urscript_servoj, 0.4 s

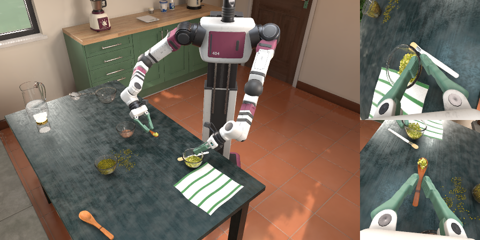R joints -14 53 98 100 -49 113, 375 -369 94, 55 58 -60, 73 -68 0, 8. L joints 46 -9 13 -122 55 -129, 474 -117 50, 0 -75 -67, -93 25 -28, 3. Torso joints 810. Camera 1538 -83 963, -82 -9 -57, -10 99 -1
servoj([-0.2466, 0.9167, 1.7106, 1.7419, -0.8590, 1.9745]) # right
rq_move(235) # right
servoj([0.7982, -0.1560, 0.2276, -2.1358, 0.9538, -2.2433]) # left
rq_move(247) # left
set_torso([0.810])

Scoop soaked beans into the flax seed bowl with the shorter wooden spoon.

servoj([-0.3547, 1.0742, 1.5674, 2.0897, -0.7959, 1.7175]) # right
rq_move(242) # right
servoj([0.7933, -0.1561, 0.2380, -2.1400, 0.9555, -2.2403]) # left
rq_move(255) # left
